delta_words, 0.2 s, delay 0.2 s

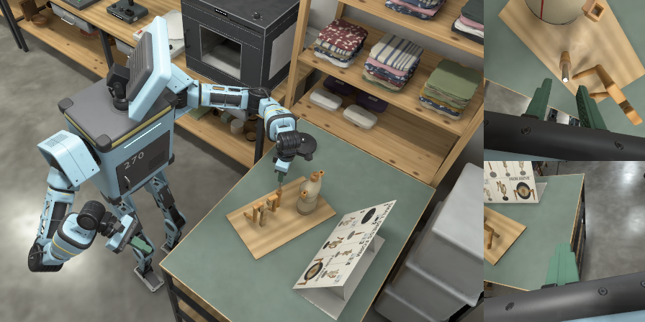R -266 1231 614, 77 58 -25, -31 0 -95, 0. L 204 1307 984, 0 100 1, -36 0 -93, 36. Base. Camera 1534, 3 78 63, 100 -3 0

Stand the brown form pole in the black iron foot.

R up 1 tipaway 0 open 1 L left 1 down 63 near 2 tipaway 0 B500500500
